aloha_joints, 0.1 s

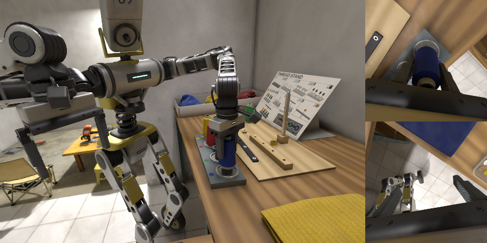R joints 145 84 -127 125 -75 102 -139, 310 -347 1037, 0 0 -100, 0 -100 0, 110. L joints 98 11 -108 79 -79 75 48, 476 11 907, 0 -1 -100, -30 -95 1, 51. Torso joints 396. Base. Camera 681 -445 1208, -60 72 -35, 79 61 -9
[1.710, 0.187, -1.888, 1.385, -1.373, 1.309, 0.845, 0.46, 2.535, 1.471, -2.211, 2.189, -1.314, 1.782, -2.426, 1.00, 0.396, 0.000, 0.000, 0.000]

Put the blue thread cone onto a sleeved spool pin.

[1.668, 0.179, -1.911, 1.374, -1.406, 1.270, 0.850, 0.37, 2.535, 1.472, -2.211, 2.189, -1.314, 1.782, -2.426, 1.00, 0.397, 0.000, 0.000, 0.000]
